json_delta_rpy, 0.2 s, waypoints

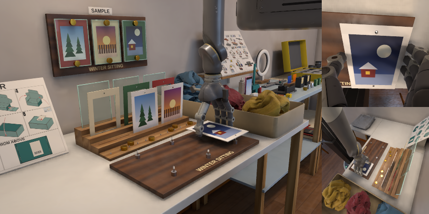R 360 -287 60, 0 -2 -100, -28 -96 2, 136, tips 0 -81 176, 30 78 178, 0 78 178, -30 78 178. Camera 16 666 401, 50 -83 -25, -86 -51 -3

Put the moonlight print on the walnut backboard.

{"arm": {"position": {"x": 0.8, "y": 0.6, "z": -6.6}, "grip": 0.80, "thumb": {"thumb_x": 0.0, "thumb_y": 8.3, "thumb_z": 1.9}, "index": {"index_x": 0.0, "index_y": -4.4, "index_z": 1.0}, "middle": {"middle_x": 0.0, "middle_y": -4.4, "middle_z": 1.0}, "ring": {"ring_x": 0.0, "ring_y": -5.6, "ring_z": 1.4}}}
